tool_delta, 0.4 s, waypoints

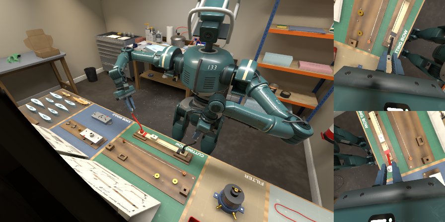R -197 534 706, 34 89 -30, -66 0 -75, 15. L 146 536 498, -25 96 9, 36 0 93, 14. Base. Camera 740, 1 62 79, 100 -1 0

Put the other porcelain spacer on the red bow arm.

R495500509500500500485 L497500510500500500486 B500500500
